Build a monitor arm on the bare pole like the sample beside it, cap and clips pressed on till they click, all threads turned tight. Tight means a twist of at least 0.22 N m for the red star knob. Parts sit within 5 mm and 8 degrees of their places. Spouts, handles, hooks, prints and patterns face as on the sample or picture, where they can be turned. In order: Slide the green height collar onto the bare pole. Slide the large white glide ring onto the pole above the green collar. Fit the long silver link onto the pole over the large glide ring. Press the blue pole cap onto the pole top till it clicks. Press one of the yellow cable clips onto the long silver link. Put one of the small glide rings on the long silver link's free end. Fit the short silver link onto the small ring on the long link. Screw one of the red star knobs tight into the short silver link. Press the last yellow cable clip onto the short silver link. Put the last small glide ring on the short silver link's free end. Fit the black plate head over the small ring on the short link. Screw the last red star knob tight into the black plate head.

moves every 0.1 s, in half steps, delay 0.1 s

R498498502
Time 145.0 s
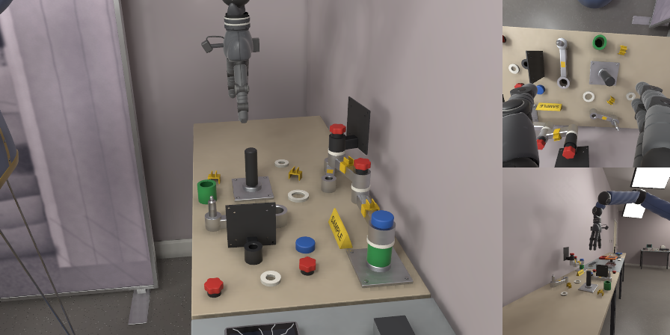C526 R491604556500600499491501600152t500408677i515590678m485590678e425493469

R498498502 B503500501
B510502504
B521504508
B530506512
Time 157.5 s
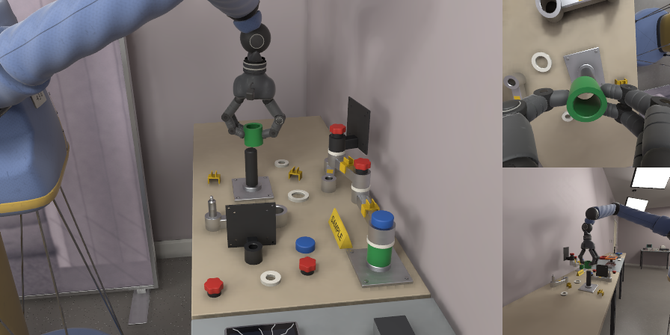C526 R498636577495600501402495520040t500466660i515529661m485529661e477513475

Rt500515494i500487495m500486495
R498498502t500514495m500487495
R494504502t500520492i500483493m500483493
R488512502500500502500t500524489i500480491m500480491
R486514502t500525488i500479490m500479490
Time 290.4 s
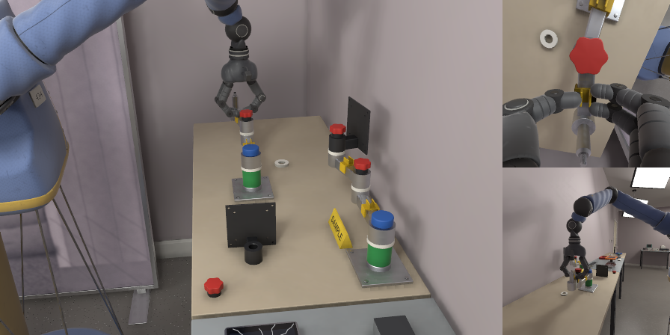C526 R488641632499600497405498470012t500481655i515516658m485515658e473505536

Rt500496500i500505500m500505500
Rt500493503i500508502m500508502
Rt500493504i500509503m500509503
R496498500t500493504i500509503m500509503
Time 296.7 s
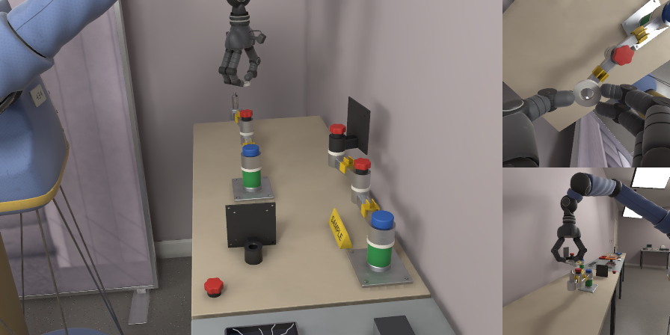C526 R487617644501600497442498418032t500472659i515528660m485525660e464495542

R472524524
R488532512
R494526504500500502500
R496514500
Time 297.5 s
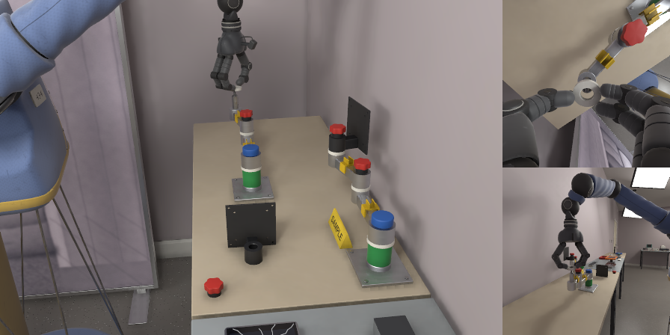C526 R483624647500600497442498418032t500472659i515528660m485525660e466499546

R496500500500500498500
R496504500502500498500
R496506500
R496508500
R496510502
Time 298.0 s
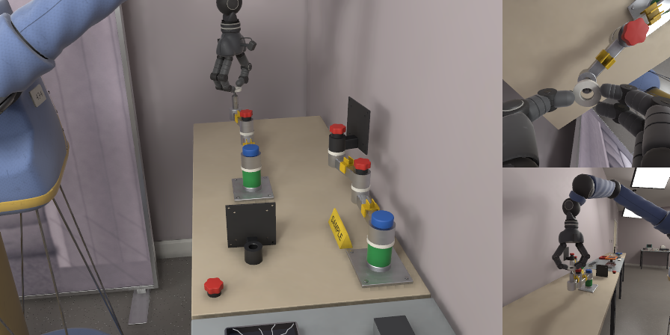C526 R483625647501600498442499418032t500472659i515528660m485525660e466499545

R498510502
R498510502
R498508500
R498510500
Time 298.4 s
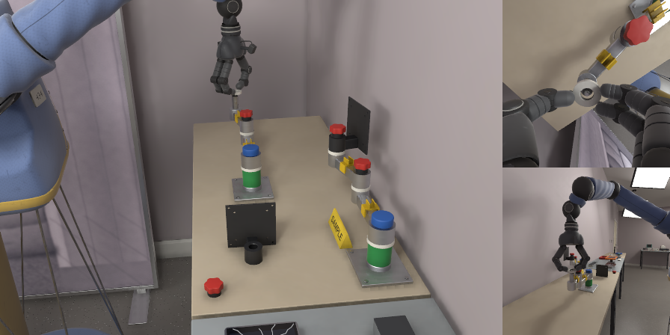C526 R483627647501600498442499418032t500472659i515528660m485525660e467501545

R498508500
R498510502
R498508502
R498510500
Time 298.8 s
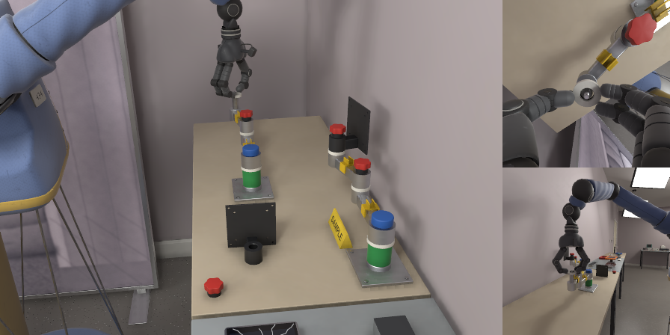C526 R483630647501600498442499418032t500472659i515528660m485525660e468503545

R498510500
R496510500
R496510500
R498510500
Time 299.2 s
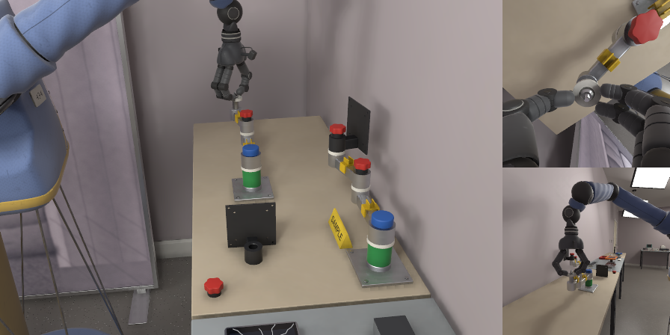C526 R483632647501600498442499418032t500472659i515528660m485525660e469504546

R498510500
R498510502
R498510502
R498508500
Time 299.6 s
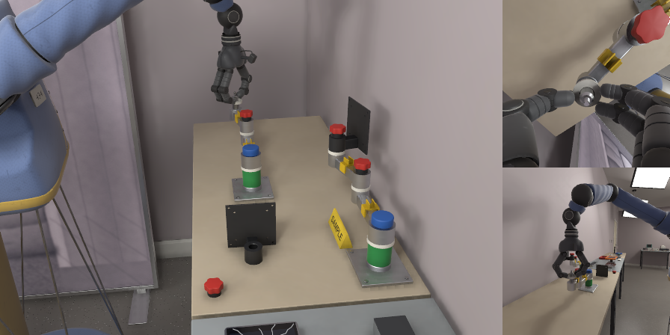C526 R483635647501600498442499418032t500472659i515528660m485525660e470506546

R498508500
R498508500
R498510502
R498510502
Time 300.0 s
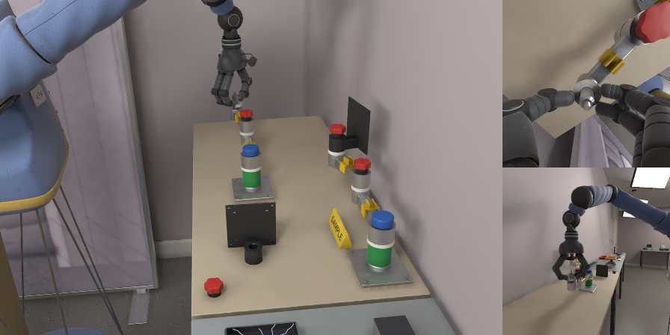C526 R483637647501600498442499418032t500472659i515528660m485525660e471507547

R498510500
hold
hold
hold
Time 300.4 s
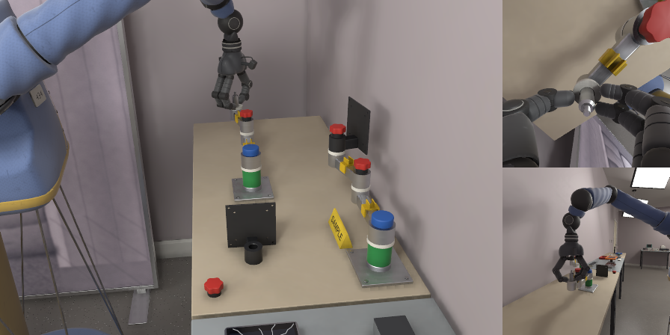C526 R483639647501600498442499418032t500472659i515528660m485525660e471508547

R496498502t500504498i500496499m500498499
Rt500501500i500499500m500499500
Rt500498500i500502500m500502500
Rt500497500i500503500m500503500
Rt500495500i500505500m500505500
R498496500i500502500m500505500
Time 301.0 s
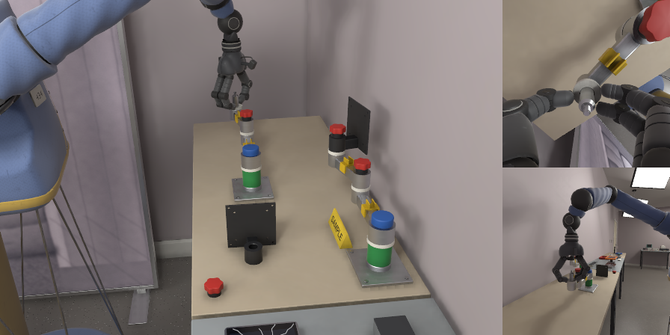C526 R483639647501600498442499418038t500469659i515531660m485527660e471508547

R498480500
R498458498
R498432486
R500420470t500497500i500502500m500504501
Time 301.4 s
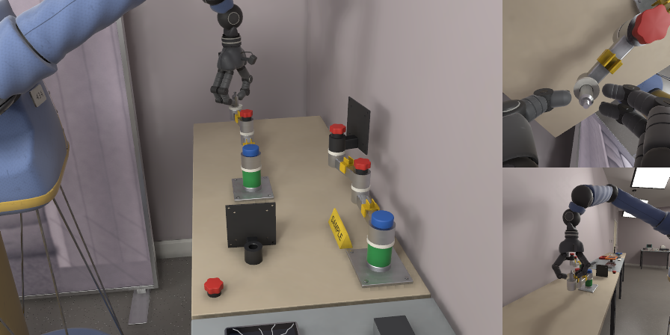C526 R483631645501600498442499418042t500467659i515532660m485531660e469503544

R503430444500502500500i500503500
R505454420500508500500e499468424
R507484402500514500500
R508502392500518500500m500501500
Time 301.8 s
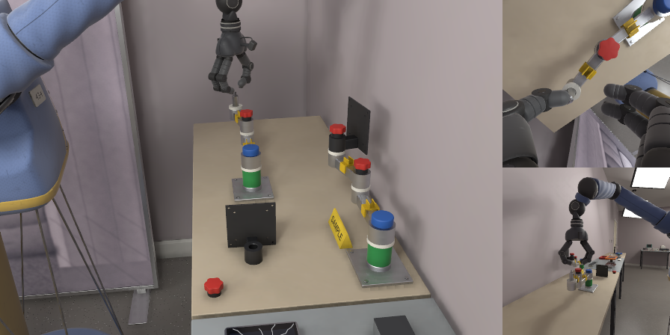C526 R484621630502600499438500422048t500464659i515535660m485534661e469496528

R508514390498518500500
R508516390498518500500e513508402
R506516392500520502500e510510400
R508514392500520502500
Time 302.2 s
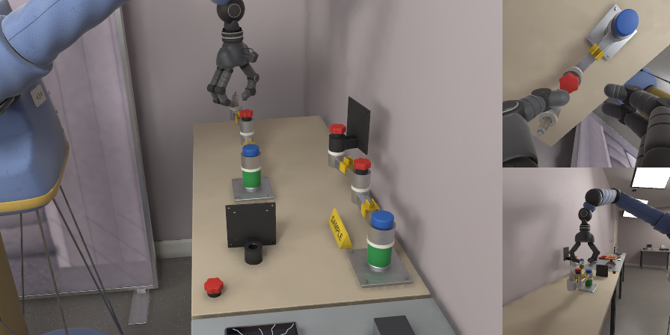C526 R486625606501600499428500431048t500464659i515535660m485535661e472497505

R508514392498520500500
R508516392498520500500
R508516392500520500500e496516398
R508514390500520500500e490514398
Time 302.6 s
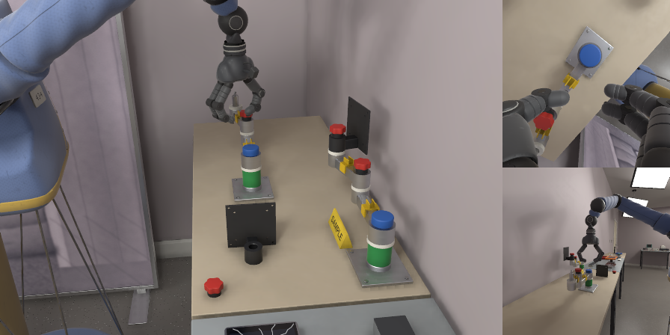C526 R488628583501600500418501442048t500464659i515535660m485535661e472500483

R508514390498520500500e485516400
R508514392498518500500e483522400
R508514392500518500500e480526398
R508514392500520502500e476524398
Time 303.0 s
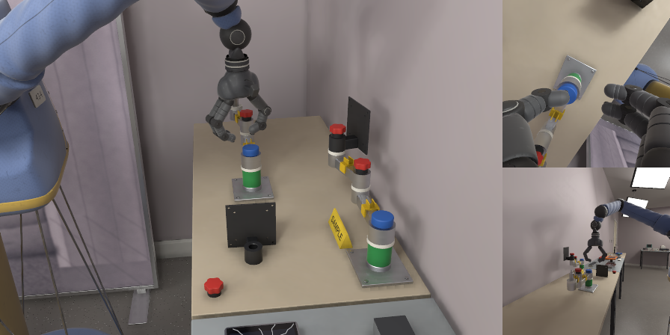C526 R490632560501600500411501454048t500464659i515535660m485535661e468504461

R508516390498520502500e471526402
R508516392498520500500e467530404
R506514392498520500500e463532401
R508514392498520500500e459530401
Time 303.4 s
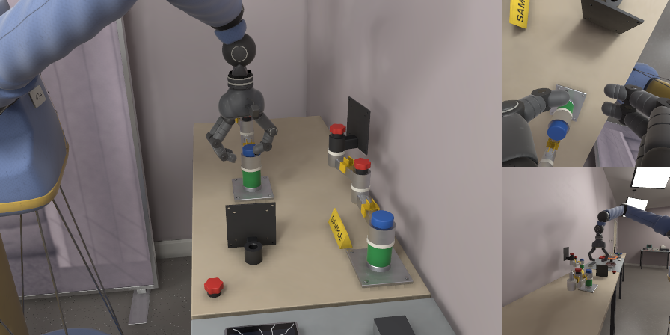C526 R492636536500600500405500468048t500464659i515535660m485535661e460510439

R508514392500518500500e455534405
R508516390498518500500e453538409
R508514390498520500500e451540413
R508514394498518500500e449540417
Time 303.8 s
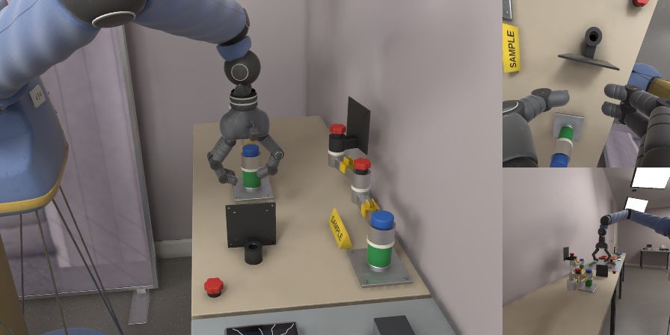C526 R494639513500600501402500481048t500464659i515535660m485535661e450517420

R505516402498514500500e453540427
R505522418498510500500e463538441
R505526448e481530464
R500530476e496522484
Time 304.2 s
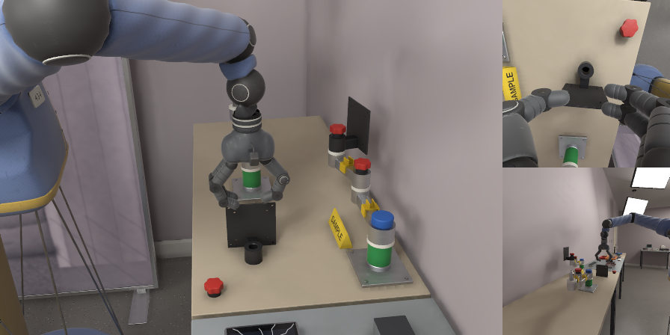C526 R496644495499600501401499489048t500464659i515535660m485535661e442525407

R498518496
R498504502
hold
hold
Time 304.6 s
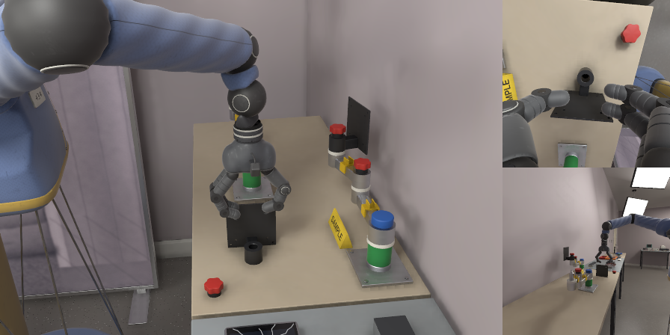C526 R496647494499600500401499489048t500464659i515535660m485535661e442526407

R498512500
R500530500e510538490
R502546502e516556488
R502554502500498498500
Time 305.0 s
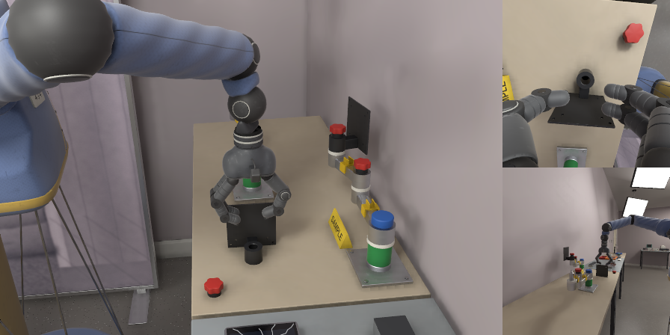C526 R496653494499600500401499489048t500464659i515535660m485535661e444531406

R502558502
R500558502e516548494
R500556502e514560490
R498554500t500504500i500496500m500496500
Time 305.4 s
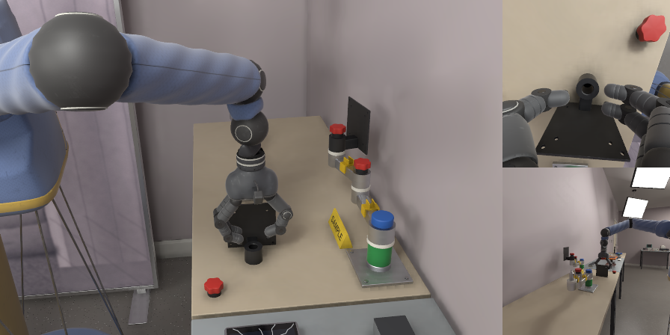C526 R497666494500600500401500488048t500464659i515535660m485535661e448541406

R498544500t500511500i500489500m500489500
R498530502t500504499i500496499m500496499
R498512502t500503500i500497500m500497500
R498502502t500503498i500496498m500496498
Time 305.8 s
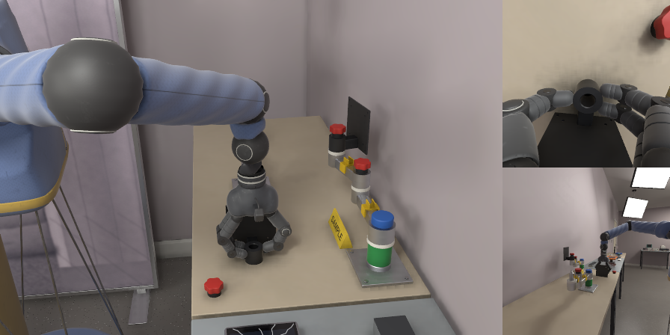C526 R497673494500600500401500488037t500470659i515529660m485529660e450545406

Rt500512495i500489496m500489496
Rt500519490i500483492m500483492
Rt500520489i500482492m500483492
Rt500520490
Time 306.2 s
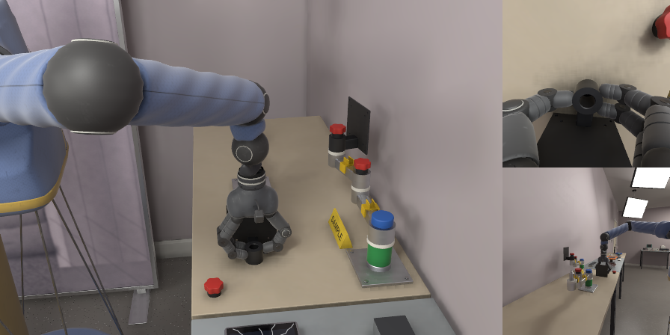C526 R497673494500600500401500488032t500472658i515527660m485526659e450545406

Rm500483493
Rt500519491
R498494500t500518491i500483493m500484493
R498478502t500517492i500484494m500485494
R496458504t500516492m500486494
R496430512i500485494e488472498
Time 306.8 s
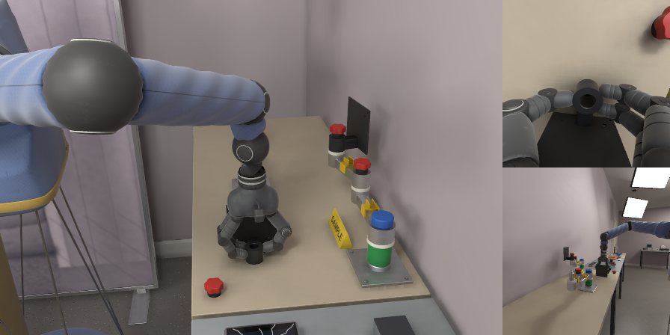C526 R497671494500600500401500488032t500473658i515527660m485526660e449544406

R496410524t500515493m500487494e490460504
R493404546500506500500t500514493i500486494m500488494e504454520
R491414566500512500500t500513494i500487495m500489495e517456536
R491430586500520500500e531458548
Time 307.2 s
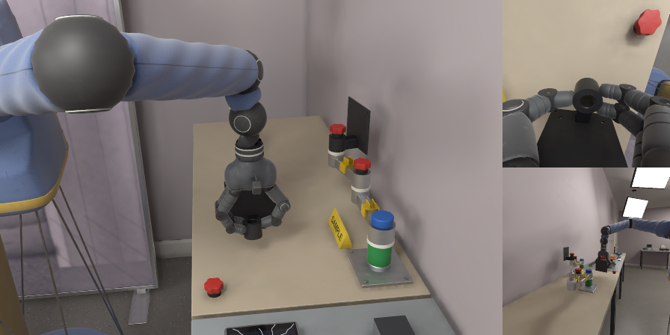C526 R496654500501600500400501491032t500472658i515527660m485526660e450534410

R489448598502526500500e539464561
R488458604502530498500i500488495e543466567
R486462604502530498500t500512494e543470569
R486462604502530498500e543474571
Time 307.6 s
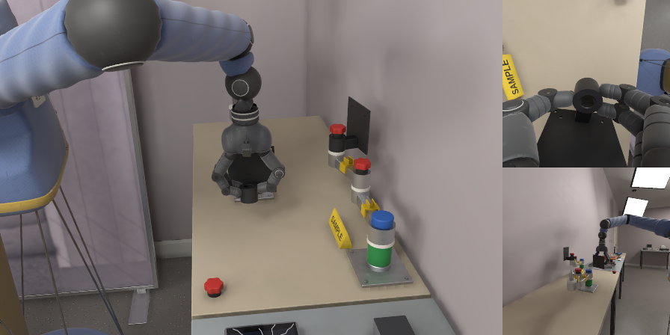C526 R495644520502600500401502510032t500472658i515527660m485526660e459526425

R486464606504530498500m500490495e539474573
R486464606504530498500e537476575
R486464604504530498500e535480577
R486464604504530498500e531478578
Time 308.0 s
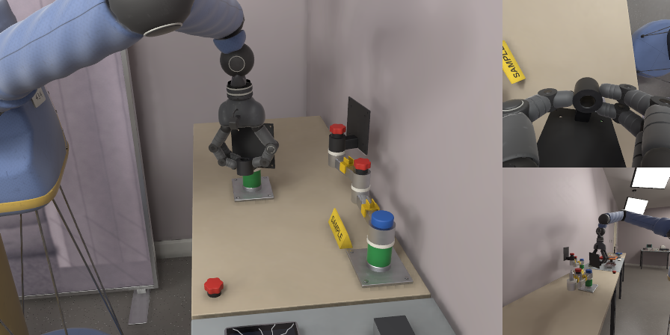C526 R493638540504600500404503529032t500472658i515527660m485526660e466520439

R486464604504530498500e529478580
R486462604504530498500e527480580
R486464606504530498500e525484582
R486464606504530498500e511462590
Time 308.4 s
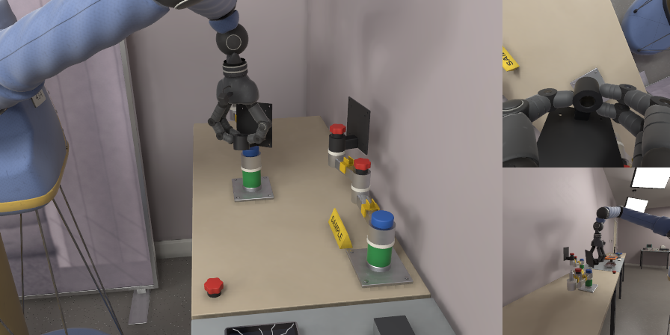C526 R490630564505600501415504552032t500472658i515527660m485526660e474513463

R488464604504530498500e499446594
R486462604504530498500e501456590
R486464604506530498500e507480584
R486464604506530498500e509490584
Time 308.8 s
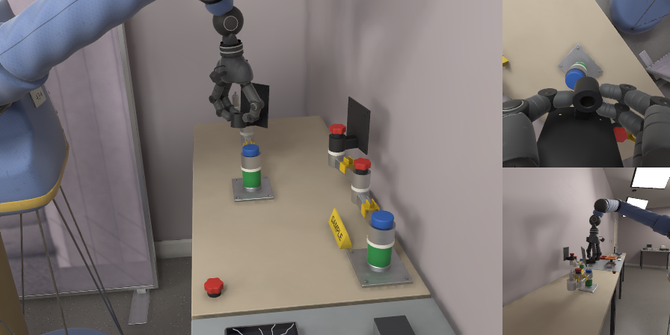C526 R488624586507600501428504570032t500472658i515527660m485526660e474504484

R486466604504530498500e507492586
R486464604504532498500e503492588
R486464604504530498500e499492588
R486462604506530496500e497492588
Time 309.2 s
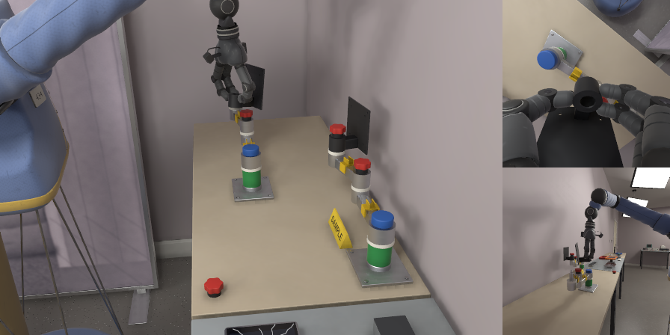C526 R486617608508600502447503584032t500472658i515527660m485526660e474501504

R486464606506530496500e483476592
R486464604504530498500e469464596
R486466602504528498500e471474594
R489480594504520498500e485498582
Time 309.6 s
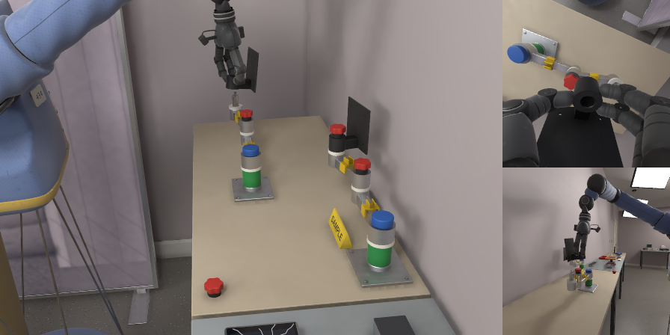C526 R484610630510600502466501594032t500472658i515527660m485526660e469495524

R493500580504514498500e495514572
R499528558e505528554
R501544536502502498500e513534538
R502542516e516530520
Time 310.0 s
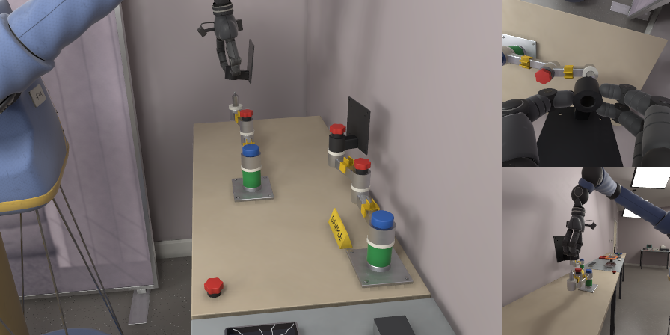C526 R483613645510599503475500597032t500472658i515527660m485526660e469499537

R500528506e514522508
R498512502e508512502
hold
hold
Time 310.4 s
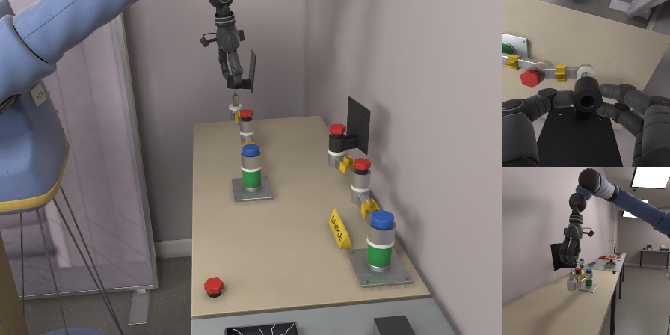C526 R484619646511599503475500597032t500472658i515527660m485526660e470502538

hold
R496506500502494492500
R496518500504488484500
R496522500504486482500
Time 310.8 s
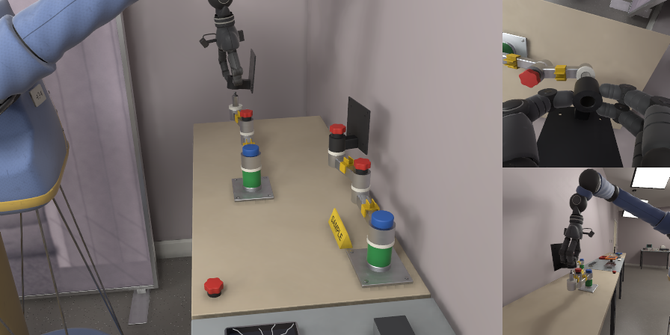C526 R484620646514599505472499596032t500472658i515527660m485526660e470502537

R498520502504486486500
R498522502502492492500
R498524500
R498532500e510520506
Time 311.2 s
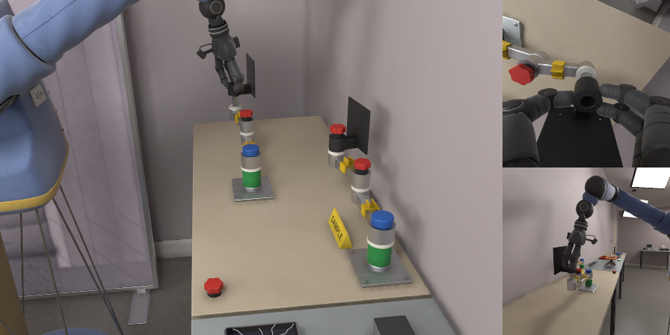C526 R484625646521597508465500594032t500472658i515527660m485526660e472504537

R496536500t500512495m500489494e510522506
R496530500e510520506
R496520500e508516504
R498510500
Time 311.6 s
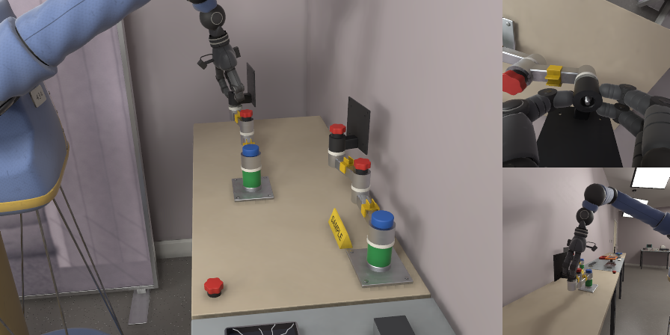C526 R484633646521597508465500594032t500472658i515527660m485525660e473507538

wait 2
Rt500506498i500494498m500494498
Rt500499500i500499500m500499500
Rt500498500i500501500m500501500
Rt500497500i500503500m500503500
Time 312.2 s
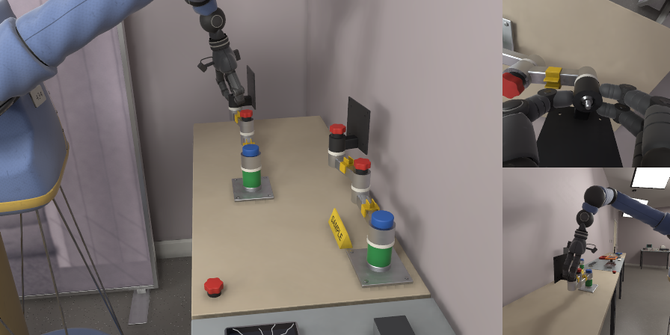C526 R484634646521597508465500594034t500471659i515528660m485527660e473507539

Rt500497500i500504500m500504500
R496496500t500495500i500506500m500506500
R492482500m500505500
R488464496i500502500
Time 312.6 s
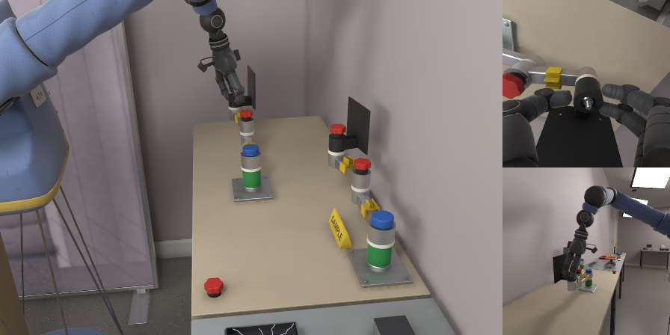C526 R484633646522597508465500594044t500466658i515533660m485532660e473507538

R484448480
R483444462e491464456
R487462438e497472436
R491488418e507488422
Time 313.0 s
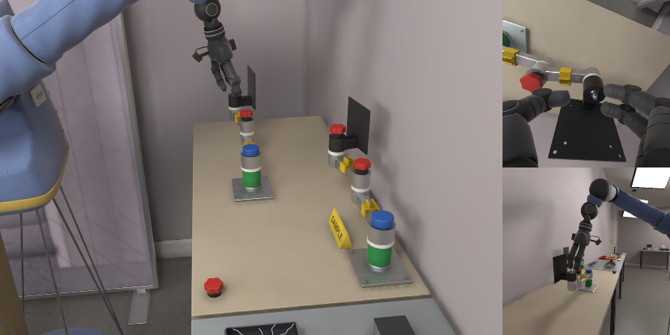C526 R481623638522597509465500594046t500465658i515534660m485534660e471500529

R495508402498500504500e515504410
R495518398e517510406
R494524396498500506500e515514406
R494522398496500506500
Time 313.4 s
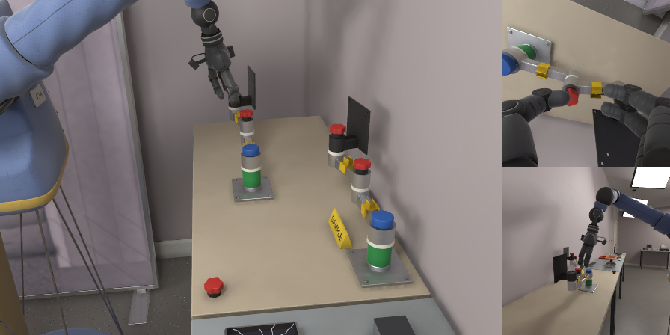C526 R480627616520598508465499594046t500465659i515534660m485534660e474500509

R496520396
R496522396496500504500e505518404
R496522396498500506500e499518402
R496522398498500506500e497520402
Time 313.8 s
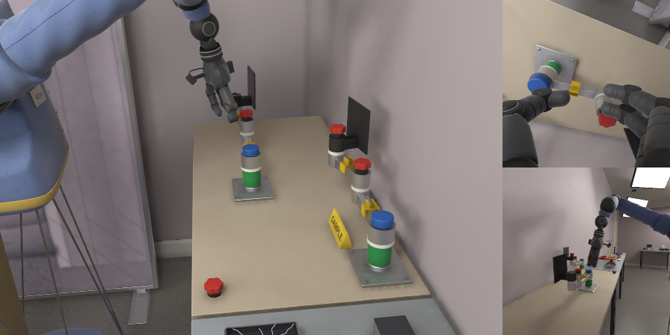C526 R479631594516598507465499593046t500465659i515534660m485534660e474503489

R496522396496500504500e495524402
R496522396496500504500e491524402
R496522396496500504500e486526398
R495520398498500504500e480526398
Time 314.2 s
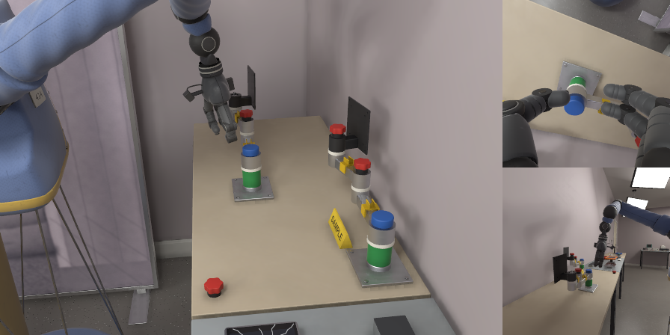C526 R479636571514599506464499593046t500465659i515534660m485534660e472508467

R496522396498500504500e476530398
R496522396496502504500e476532398
R494522396496502504500e469536400
R496522398496500504500e466538397
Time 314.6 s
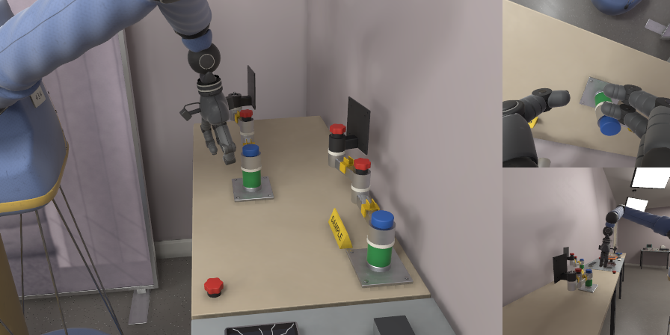C526 R478642549511599505465499594046t500465659i515534660m485534660e466514446

R496522398496500504500e460536397
R498520396498500504500e451538399
R496520396498500504500e445540399
R494522396496500504500e445544403
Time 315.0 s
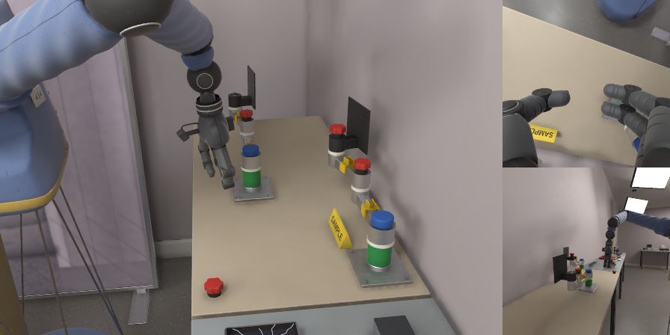C526 R478647526507600504464499593046t500465659i515534660m485534660e456522424

R496522398496500504500e443548409
R498520398496500504500e437548409
R496520396496502504500e433550413
R496522396496502504500e431554417
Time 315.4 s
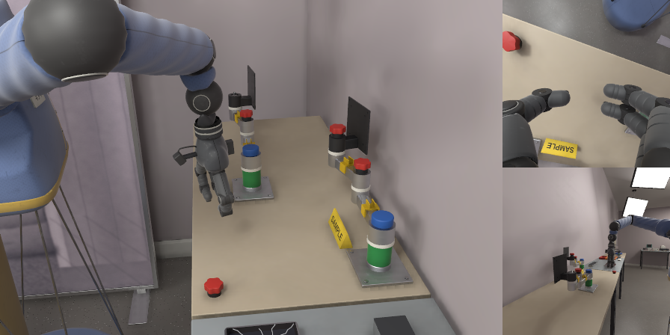C526 R477652504504600502465499594046t500465659i515534660m485534660e443531405

R496522398496500504500e429556421
R496522396496500504500e425558425
R496520396e421560429
R497522398496500502500e425562437
